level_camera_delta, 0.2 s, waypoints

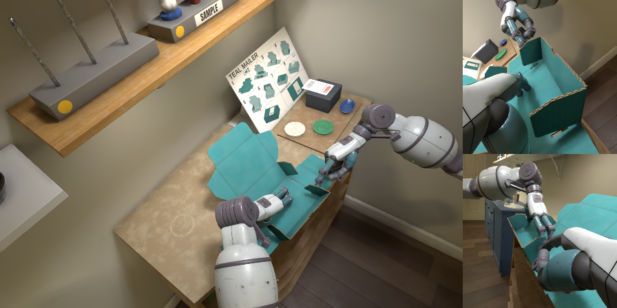R 242 835 575, -16 88 -44, -96 -25 -14, 0, tips 44 96 117, 41 136 149, 7 50 80. L 1 866 453, -5 100 6, -68 1 -74, 119, tips 21 45 130, 29 -159 130, 6 -160 131. Base. Camera 1722, -11 74 66, 99 14 0

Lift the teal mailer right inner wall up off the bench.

R515511516509507514500t500500501i500499500m500500500 L499512498497500501500t501496503i500499500m501511506 B500500500
